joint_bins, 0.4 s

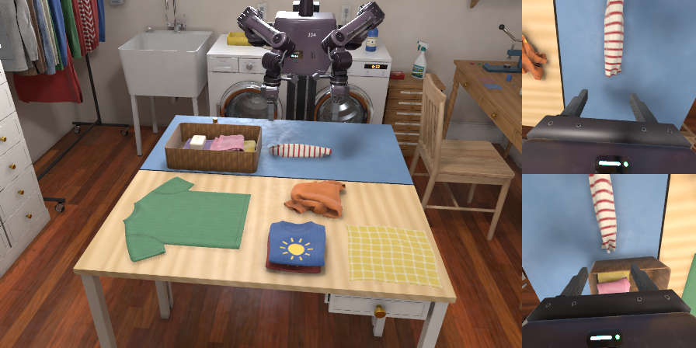R joints 116 4 -129 53 -77 42 45, 625 -111 182, 0 0 -100, 100 0 0, 79. L joints 123 11 -133 66 -67 42 53, 619 135 191, 4 -3 -100, -100 -1 -4, 77. Torso joints 661. Base. Camera 2239 3 870, -85 -8 -51, -10 100 0

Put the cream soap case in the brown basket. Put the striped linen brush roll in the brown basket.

114 131 128 138 146 113 144 175 106 124 130 123 131 116 131 188 128 128 128 128
